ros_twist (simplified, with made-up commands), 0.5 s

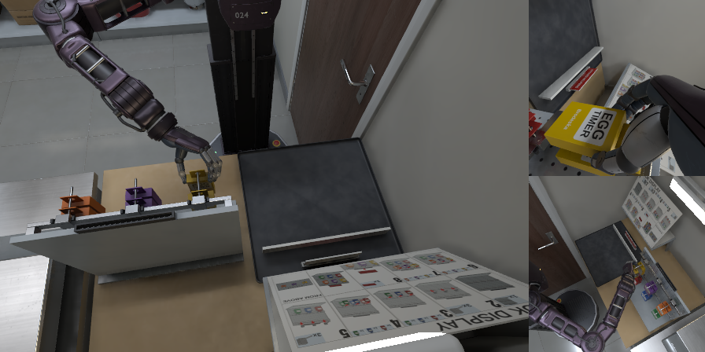R 568 -205 1181, 69 -3 -72, 4 100 0, 48, tips 13 9 105, 18 70 105, 3 70 106, -10 63 102, -23 65 92. Base. Camera 887 -150 1768, -44 13 -89, 21 98 4

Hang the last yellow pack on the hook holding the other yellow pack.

twist: {linear: {x: 0.029, y: -0.001, z: -0.007}, angular: {x: 0.00, y: 0.00, z: 0.00}}
gripper: {position: 0.033}
thumb: {thumb_x: 0.000, thumb_y: 0.000, thumb_z: 0.000}
index: {index_x: 0.000, index_y: 0.000, index_z: 0.000}
middle: {middle_x: 0.000, middle_y: 0.000, middle_z: 0.000}
ring: {ring_x: 0.000, ring_y: 0.000, ring_z: 0.000}
little: {little_x: 0.000, little_y: 0.000, little_z: 0.000}
cmd_vel: {linear: {x: 0.000, y: 0.000}, angular: {z: 0.000}}
